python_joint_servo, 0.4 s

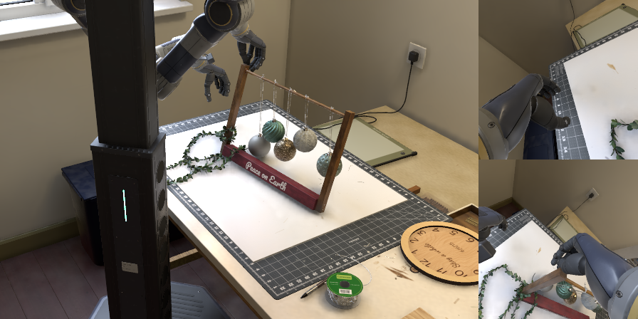R joints -77 42 81 121 -52 -86 7, 414 -196 350, -7 5 -100, 80 -59 -8, 0, tips 14 58 118, 22 45 121, 4 42 120, -12 48 120, -28 52 109. L joints -39 34 31 54 6 -54 -27, 555 -67 171, -8 -12 -99, -82 58 0, 60, tips 15 -9 125, 21 -84 126, 4 -84 125, -12 -85 122, -27 -87 109. Torso joints 719. Camera -1387 -538 1088, 84 17 -51, 21 -98 3
right.servo_j([-1.339, 0.726, 1.407, 2.106, -0.910, -1.507, 0.124])
right.gripper.move(0.000)
right.move_thumb(0.014, 0.058, 0.118)
right.move_index(0.022, 0.045, 0.121)
right.move_middle(0.004, 0.042, 0.120)
right.move_ring(-0.012, 0.048, 0.120)
right.move_little(-0.028, 0.052, 0.109)
left.servo_j([-0.688, 0.600, 0.547, 0.951, 0.110, -0.941, -0.473])
left.gripper.move(0.060)
left.move_thumb(0.015, -0.009, 0.125)
left.move_index(0.021, -0.084, 0.126)
left.move_middle(0.004, -0.084, 0.125)
left.move_ring(-0.012, -0.085, 0.122)
left.move_little(-0.027, -0.087, 0.109)
torso.move(0.719)

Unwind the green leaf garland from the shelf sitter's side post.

right.move_thumb(0.011, 0.044, 0.126)
right.move_index(0.024, 0.050, 0.122)
right.move_middle(0.003, 0.051, 0.124)
right.move_ring(-0.012, 0.050, 0.122)
right.move_little(-0.027, 0.052, 0.109)
left.servo_j([-0.601, 0.654, 0.604, 0.962, 0.350, -1.224, -0.601])
